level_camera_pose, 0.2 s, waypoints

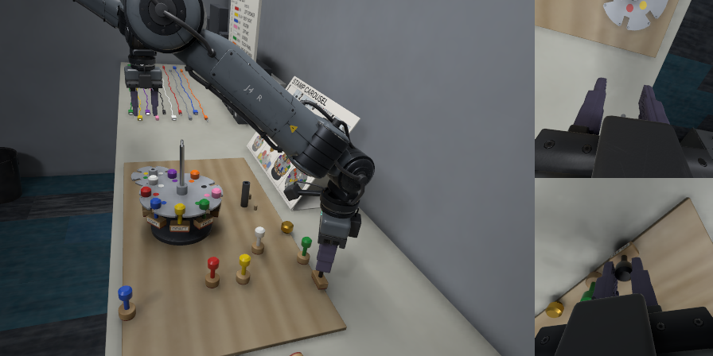R 167 467 544, 0 100 0, -19 0 -98, 21. L -316 367 1012, 0 100 0, -92 0 -39, 42. Base. Camera 537, 5 48 88, 99 -11 0
R542617386500600500481500402021 L421592503500600500408500461042 B500500500

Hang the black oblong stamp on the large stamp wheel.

R542610386500600500482500402000
